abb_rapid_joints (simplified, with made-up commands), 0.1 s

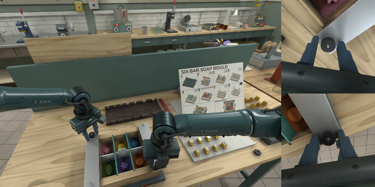R joints 76 28 -98 111 -107 81 82, 369 -65 95, 0 0 -100, 6 -100 0, 36. L joints 93 38 -117 88 -87 65 -80, 499 214 94, 0 0 -100, -78 62 0, 36. Torso joints 511. Base. Head 0 36. Camera 117 0 594, 81 0 -59, 0 -100 0
T_ROB_R: MoveAbsJ [76.0,28.1,-97.9,110.9,-106.8,81.1,81.5], v10, fine, tool0;
T_ROB_R: g_MoveTo 36.4;
T_ROB_L: MoveAbsJ [92.5,38.3,-116.6,88.3,-86.9,65.0,-79.7], v10, fine, tool0;
T_ROB_L: g_MoveTo 36.3;
Set_torso [510.6];
Set_base [0.0,0.0,0.0];
Set_head [-0.1,36.0];

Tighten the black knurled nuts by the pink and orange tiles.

T_ROB_R: MoveAbsJ [78.5,27.9,-99.5,111.4,-105.0,80.1,54.1], v100, fine, tool0;
T_ROB_L: MoveAbsJ [93.8,38.4,-117.2,88.8,-86.1,65.1,-51.9], v60, fine, tool0;
Set_torso [504.4];
Set_base [0.1,-0.1,0.0];
